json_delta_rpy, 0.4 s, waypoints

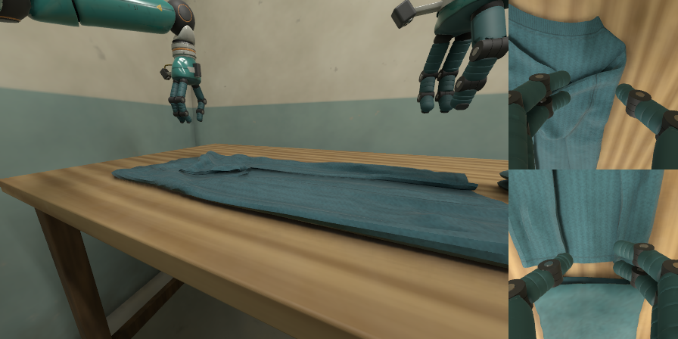R 534 -25 149, 0 0 -100, 98 18 0, 40, tips 0 -29 146, 12 28 147, -12 28 147. L 499 501 135, 6 2 -100, 97 24 6, 46, tips 0 32 145, 12 -31 147, -12 -31 147. Base. Head 34 15. Camera 165 53 116, 80 55 -26, 57 -82 0

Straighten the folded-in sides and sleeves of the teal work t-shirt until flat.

{"right": {"position": {"x": 0.1, "y": 0.0, "z": 0.0}, "thumb": {"thumb_x": 0.0, "thumb_y": -0.6, "thumb_z": -0.6}, "index": {"index_x": 0.0, "index_y": 0.3, "index_z": -0.3}, "middle": {"middle_x": 0.0, "middle_y": 0.1, "middle_z": -0.4}}, "left": {"position": {"x": 1.7, "y": -12.6, "z": -6.4}, "rotation": {"roll": 0.4, "pitch": 1.5, "yaw": -14.8}, "grip": 0.26, "thumb": {"thumb_x": 0.0, "thumb_y": -6.1, "thumb_z": -1.0}, "index": {"index_x": 0.0, "index_y": 4.8, "index_z": -1.0}, "middle": {"middle_x": 0.0, "middle_y": 5.3, "middle_z": -1.0}}}
